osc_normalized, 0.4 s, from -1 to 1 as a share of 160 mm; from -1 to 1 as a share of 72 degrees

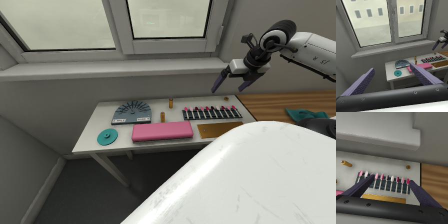R 308 -574 162, 33 -23 -91, -57 -82 0, 128. L 327 237 367, 70 -64 -32, -67 -74 2, 128. Base. Head -40 45. Camera 133 -52 469, 55 -45 -71, -64 -77 0

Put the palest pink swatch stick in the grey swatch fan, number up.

[-0.035, -0.020, -0.026, 0.007, 0.005, -0.016, -1.00, 0.000, 0.000, 0.000, 0.000, 0.000, 0.000, -1.00, 0.000, 0.000, 0.000, 0.000, 0.000]
